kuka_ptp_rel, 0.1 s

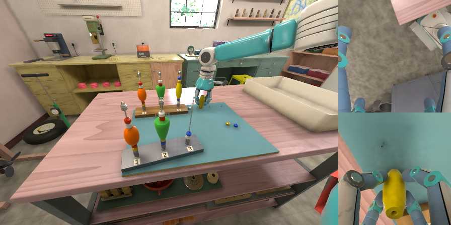R joints 49 59 -61 66 80 -73 -76, 504 -462 54, -1 0 -100, -2 100 0, 28, tips 0 -21 123, 22 0 123, 0 21 124, -20 0 124. L joints 88 60 -59 91 -79 107 -37, 476 258 403, 0 0 -100, 0 -100 0, 126, tips 0 73 123, 73 0 123, 0 -73 123, -73 0 123. Torso joints 589. Base. Head -32 34. Camera 151 -46 341, 70 -43 -57, -52 -85 0

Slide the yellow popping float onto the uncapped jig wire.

R: GRIP(10.0)
R: SET_thumb({thumb_x 0.0, thumb_y 1.4, thumb_z 0.0})
R: SET_index({index_x -1.4, index_y 0.0, index_z 0.0})
R: SET_middle({middle_x 0.0, middle_y -1.6, middle_z 0.0})
R: SET_ring({ring_x 2.1, ring_y 0.0, ring_z 0.0})
